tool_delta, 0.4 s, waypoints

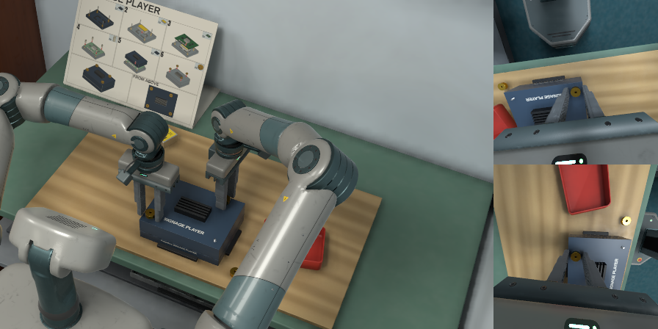R 38 1321 1154, 0 100 0, -48 0 -88, 35. L -138 1322 1101, -1 100 0, -92 -1 38, 34. Base. Camera 2214, 5 72 69, 100 -7 0

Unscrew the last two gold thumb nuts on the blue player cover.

R500500500500500499479 L500500500500499480479 B500500500
